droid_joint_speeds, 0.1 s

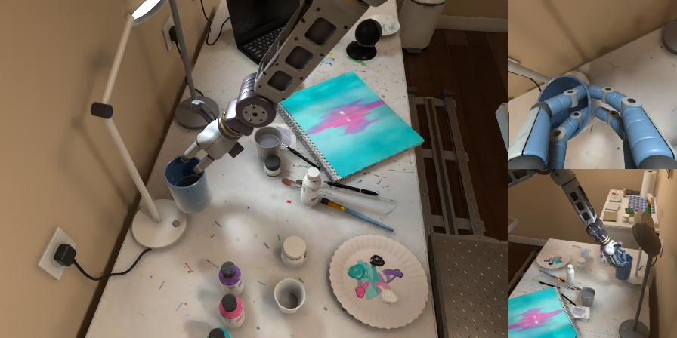R joints -3 56 93 3 -6 113, 964 43 166, 60 3 -80, -30 -92 -26, 0, tips 18 -14 145, 18 1 144, -18 11 145, -18 -5 145. Torso joints 528. Base. Camera 724 528 833, 12 -58 -81, -99 -16 -3

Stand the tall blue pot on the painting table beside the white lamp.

[0.29, -0.04, 0.17, -0.02, -0.13, 0.03, 1.00, 0.000, 0.000, 0.000, 0.000, 0.000, 0.000, 0.000, 0.000, 0.000, 0.000, 0.000, 0.000, 0.000, 0.000, 0.000, 0.00]
